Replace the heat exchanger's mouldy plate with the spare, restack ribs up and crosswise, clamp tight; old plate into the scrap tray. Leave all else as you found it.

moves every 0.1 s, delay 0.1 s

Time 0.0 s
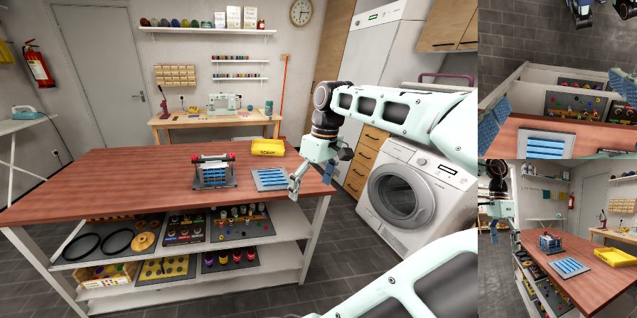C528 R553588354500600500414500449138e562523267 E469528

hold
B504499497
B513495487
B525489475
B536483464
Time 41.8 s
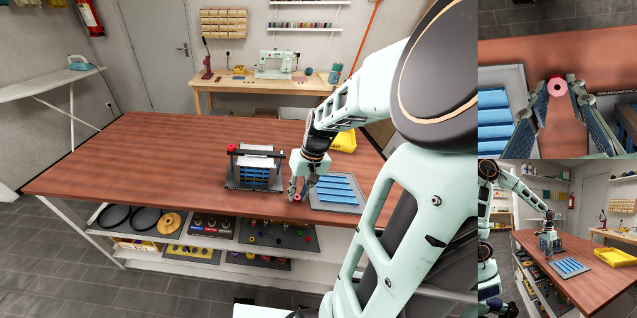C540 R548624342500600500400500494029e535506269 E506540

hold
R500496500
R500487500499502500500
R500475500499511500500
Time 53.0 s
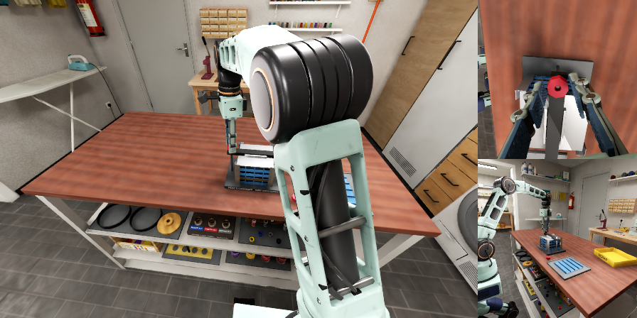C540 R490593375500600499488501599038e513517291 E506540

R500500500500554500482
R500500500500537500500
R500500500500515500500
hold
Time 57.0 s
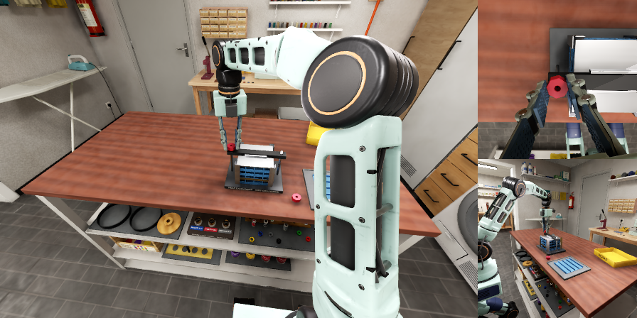C540 R490593376500600500599500516033e532518298 E506540

hold
R500500500500509501500
R500500500500531501500
R500500500500549500500
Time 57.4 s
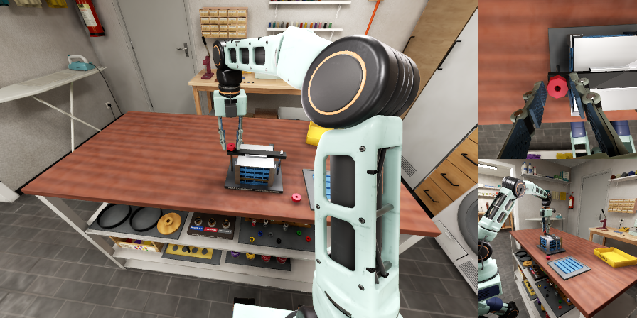C540 R490593375499600500600501505038e532518298 E506540

R499500500499555500500
R500500500499556500500
R500500500500556500500
R500500500500555500500
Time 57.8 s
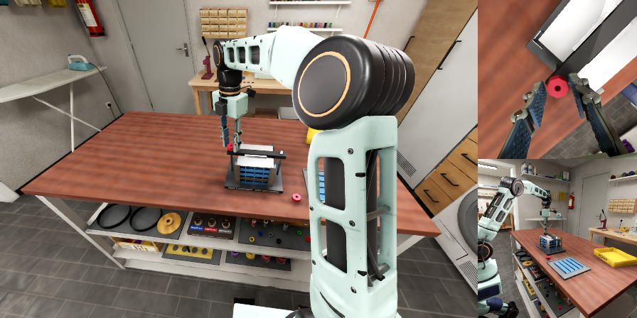C540 R490593375500600499571500430038e528518296 E506540

R500500500500556500500
R500500500500556500500
R500499499499555500500
R500500500499555500500
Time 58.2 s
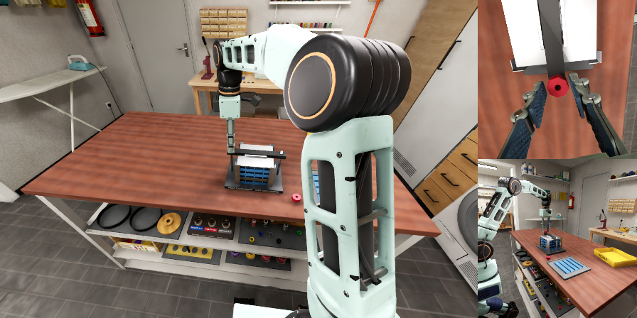C540 R490593375500600500484500401038e524517294 E506540

R500500500500555500500
R500500500500556500500
R500500499500557500500
R499501500499556500500
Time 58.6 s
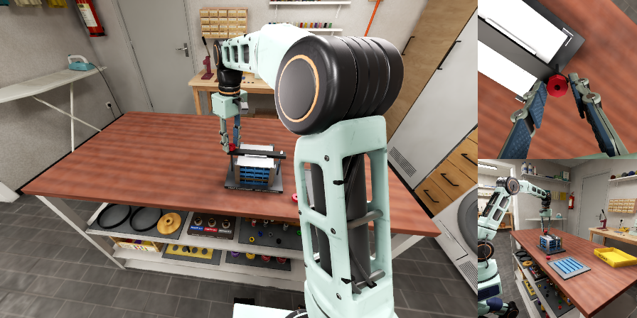C540 R490593375500600500422500438038e522516293 E506540

R499500500499556500500
R500500500500556500500
R500500500500556500500
R500499500500556500500
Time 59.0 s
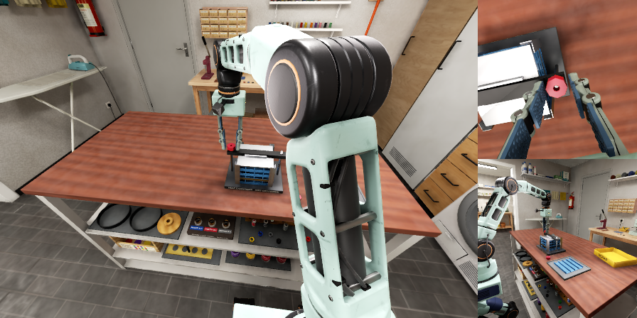C540 R490593375500600500402500518038e519517293 E506540

R500500500500556500500
R500500499500556500500
R500500500500555500500
R500500500499556500500
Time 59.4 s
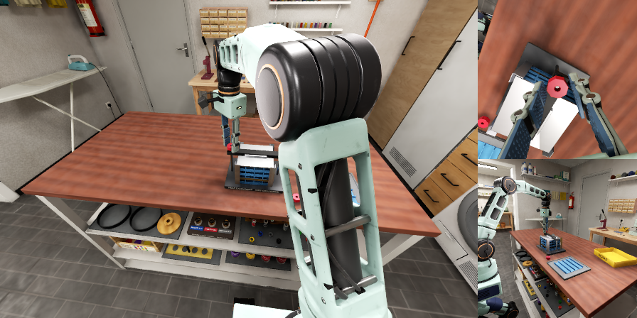C540 R490593375500600500448500585038e516517291 E506540

R500500500499556500500
R500500500500555500500
R499500500500555500500
R500500500500548500482
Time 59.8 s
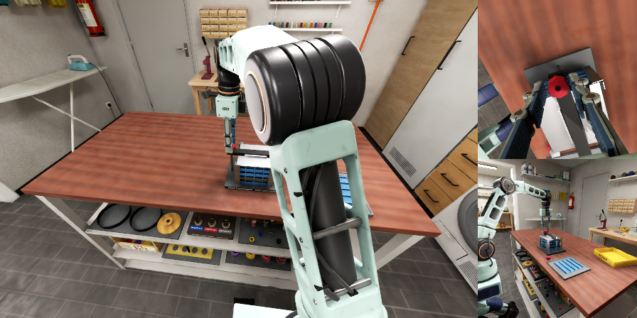C540 R490593375500600499529501596038e512517291 E506540

R500500500500526500500e493501497
hold
hold
hold
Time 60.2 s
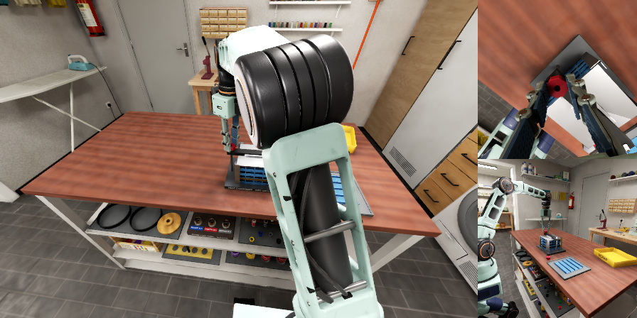C540 R490593375500600499559501581029e510517290 E506540

hold
R499500499500491500500
R499500499500469500500
R499500499500451500500
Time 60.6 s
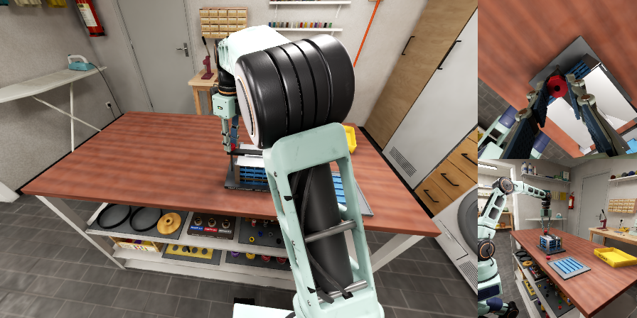C540 R490593375500600499550501587029e510517290 E506540

R499500500500445500500
R499500500500443500500
R499500500501443500500
R499500500501443500500
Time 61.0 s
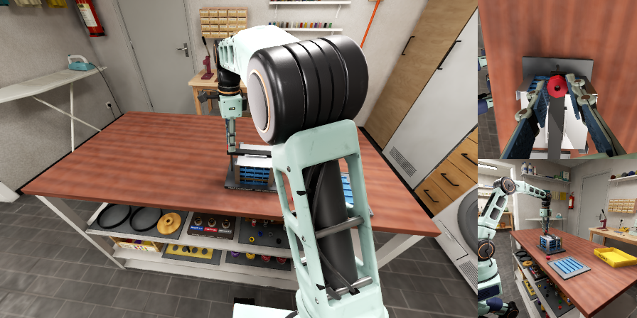C540 R490593375500600499460501592029e514517291 E506540

R499500500501444500500
R499500500501444501500
R499500500501444501500
R499500501501444501500
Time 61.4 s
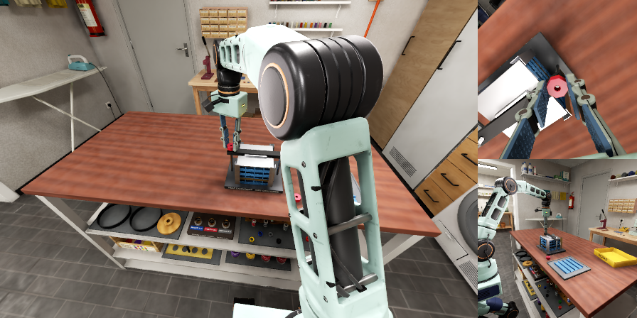C540 R490592375501600499408501540029e517517292 E506540

R499500501500444501500
R499500501500445501500
R499500501500444501500
R499500501500445501500
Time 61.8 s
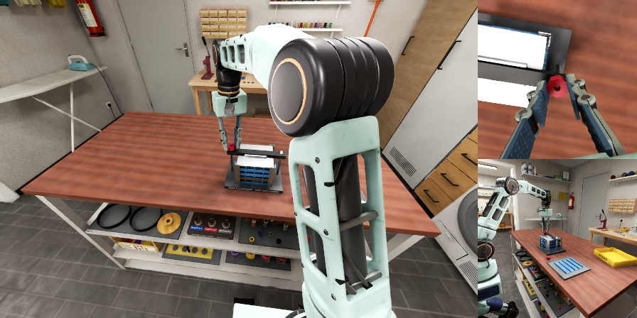C540 R490592375501600499409500459029e520517293 E506540

R499500501500444501500
R499500501500444501500
R499500501500444501500
R499500501500444501500
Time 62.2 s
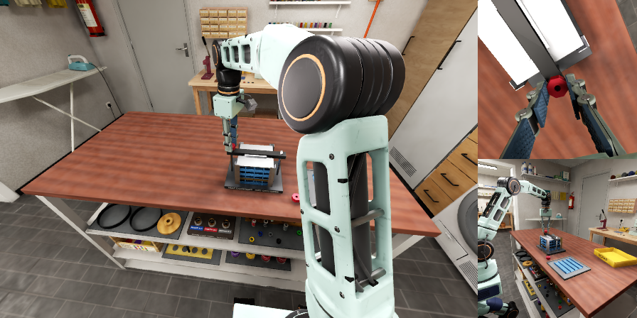C540 R491592375501600500481500402029e524517294 E506540

R499500501500444501500
R499500501500444501500
R499500501500445500500
R499500501500444500500
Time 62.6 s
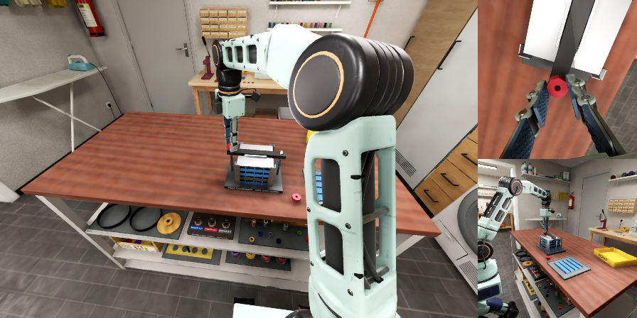C540 R490592375500600500552500415029e527517295 E506540

R499500501500444500500
R499500501500444500500
R500500501500444500500
R500500501500453500500
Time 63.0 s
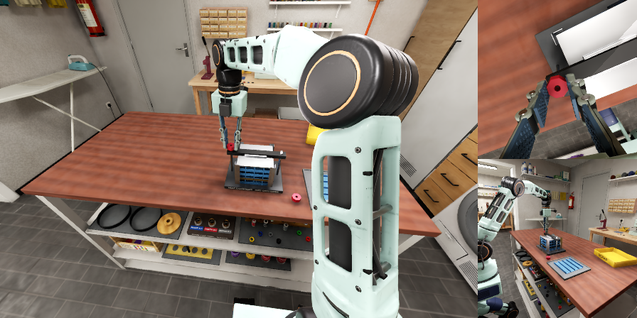C540 R490592375500600500598500483029e530518297 E506540

R500500501500474500500
hold
hold
R500500501500501500510
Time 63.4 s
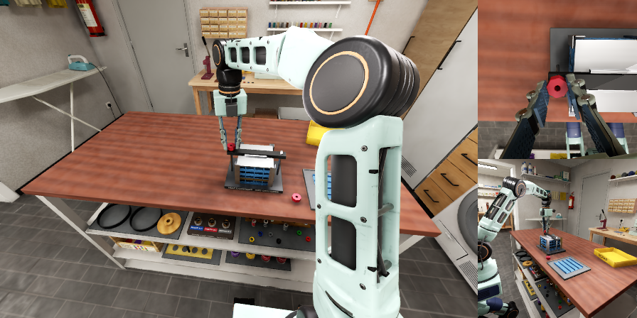C540 R490592376500600500599500516029e532519298 E506540

R500500501500501500509
hold
hold
R500500499500502500500
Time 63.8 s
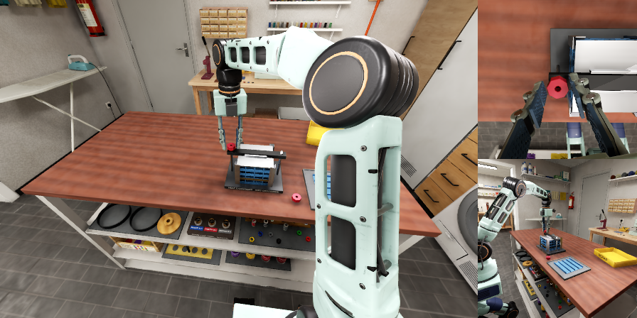C540 R490592376500600500599500516038e532519298 E506540

R500500499500519500500
R500500500500541500500
R500500500500553500500
R500500500500556500500
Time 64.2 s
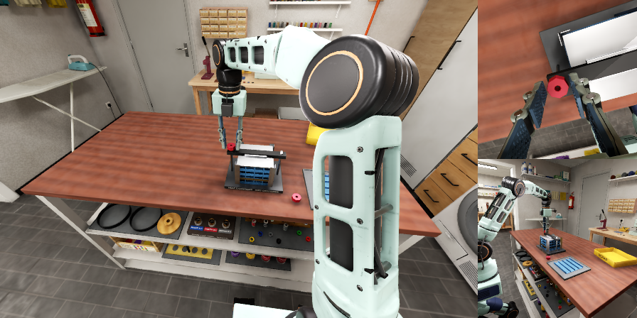C540 R490592375500600500594500465038e530518297 E506540

R500500500499555500500
R500500500499556500500
R500500500500556500500
R500500500500556500500
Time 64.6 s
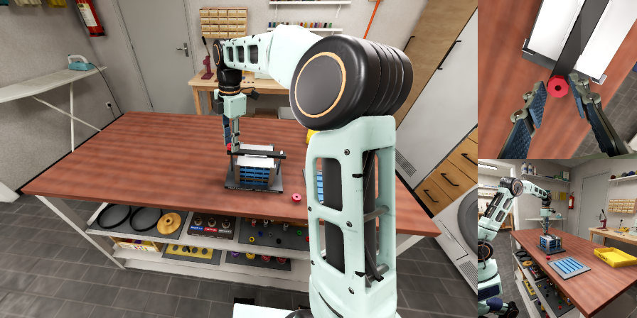C540 R490592375500600499545499411038e527517296 E506540

R499500500500555500500
R500500500500556500500
R500499499500556500500
R500500500500556500500
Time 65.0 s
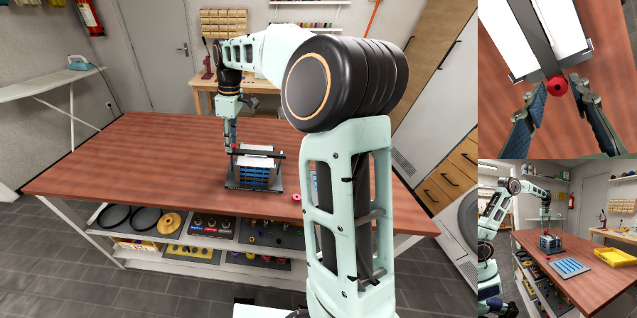C540 R490592375500600500463500407038e524517294 E506540

R500500500499555500500
R500500500499556500500
R500500500500555500500
R499500500500556500500
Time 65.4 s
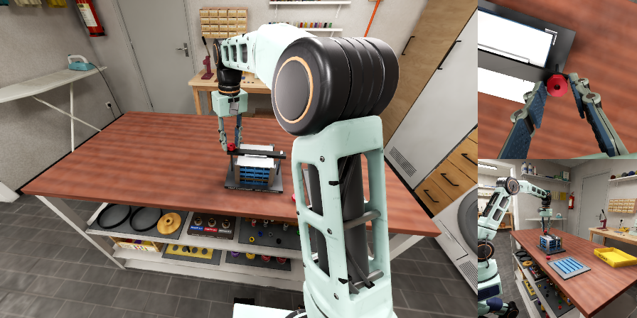C540 R490592375500600500403500475038e520517293 E506540

R500500500500557500500
R500501500500556500500
R500500499500556500500e489500497
R500500499500555500500
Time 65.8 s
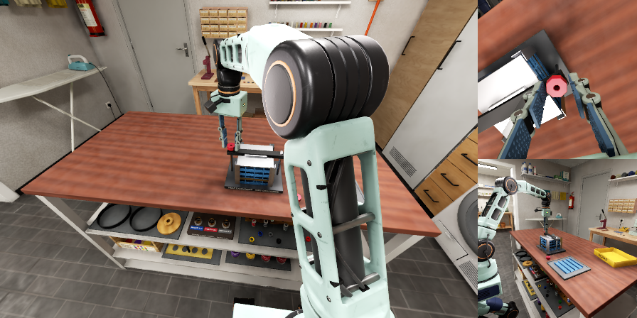C540 R490592375500600500412500547038e518517292 E506540

R500500500500556500500
R500500500500556500500
R499500500500555500500
R500500500500556500500
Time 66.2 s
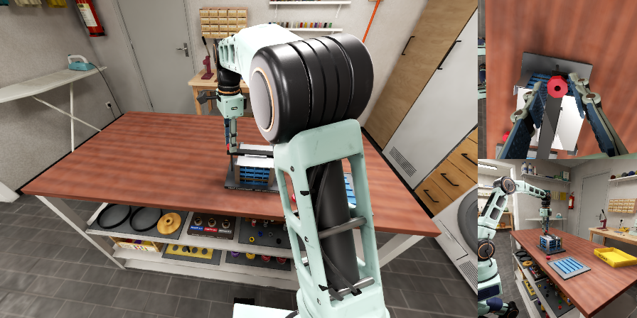C540 R490592375500600500477500597038e514517291 E506540

R500500500500556501500
R500500500500554500482
R500500500500537500500
R500500500500514500500
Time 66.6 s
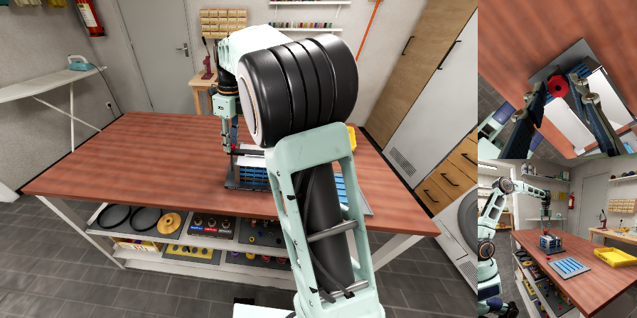C540 R490592375500600500557500582029e510517290 E506540

hold
hold
hold
R500500499499498500500
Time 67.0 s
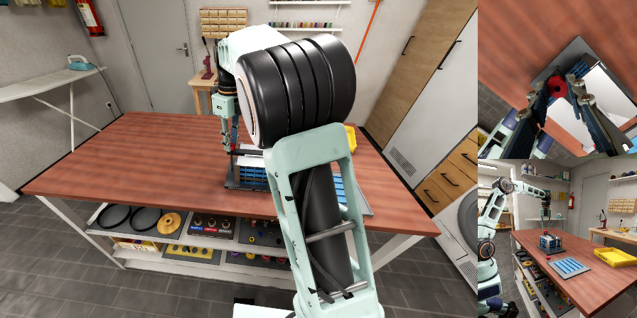C540 R490592375500600500559500581029e510517290 E506540

R500500499499481500500
R500500499500458500500
R500500499500447500500
R500500499500444500500
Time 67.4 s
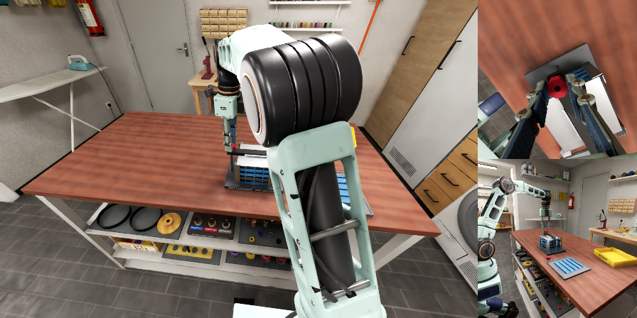C540 R490592375500600500512500599029e512517290 E506540

R500500500500443500500
R500500500500444500500
R500500500500444500500
R500499501500444500500
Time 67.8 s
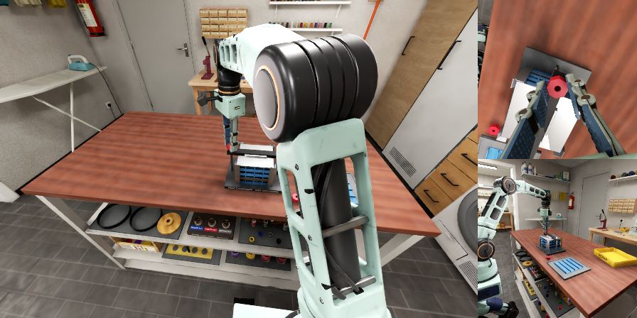C540 R490592375500600499442501581029e515517291 E506540

R500499501500444500500
R500499501501443500500
R500500501501444500500
R499500502500445500500
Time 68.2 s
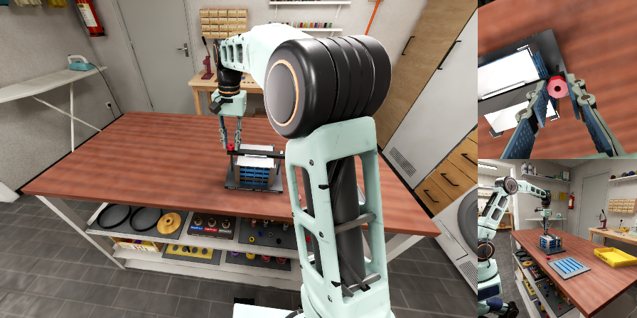C540 R490592375500600499400500510029e518516292 E506540

R499500502501444500500
R499500502501444501500
R499500501501444501500
R499500501501444501500
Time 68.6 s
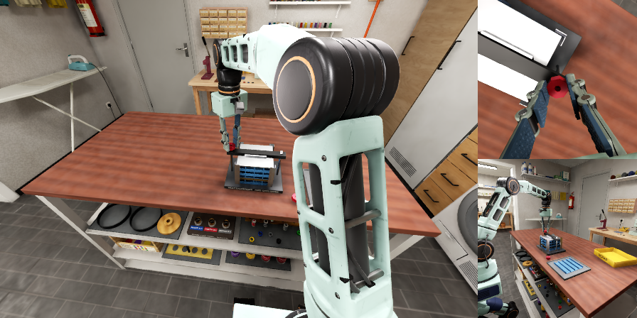C540 R491592375500600499434500425029e522517294 E506540

R499500501501444501500
R498500501501445501500
R498500501500444501500
R498500501500444501500
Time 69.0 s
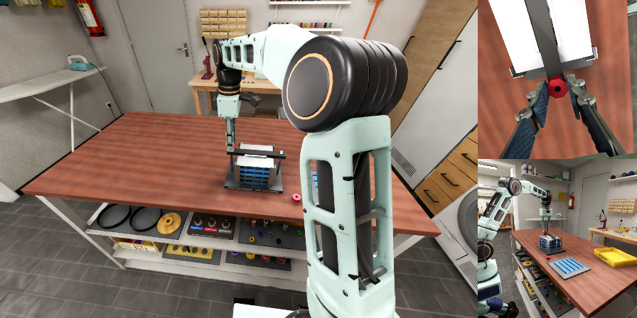C540 R491592376501600499512499401029e525517296 E506540

R499500500501444501500
R499500500500443501500
R499500500500444501500
R499500500500444501500
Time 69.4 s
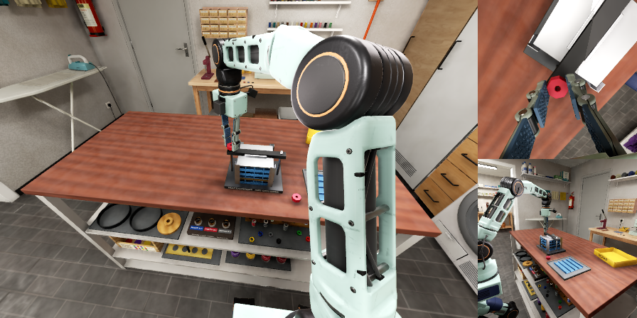C540 R491592376501600499576499435029e528518297 E506540

R499500500500443501500e506501502
R500500499500445501500
R500500499500464501500
R500500499500485501500
